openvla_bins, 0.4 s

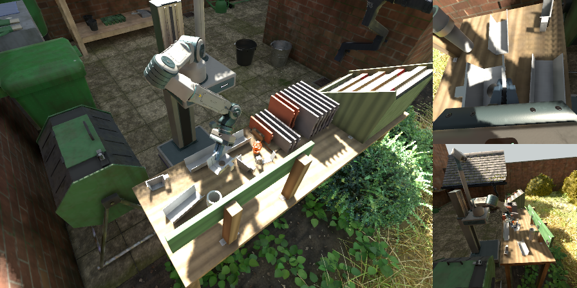R -2 60 1077, -31 93 17, -72 -35 60, 6. Base. Camera 965, 1 -66 -75

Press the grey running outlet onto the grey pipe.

110 129 54 129 139 141 1 128 128 128
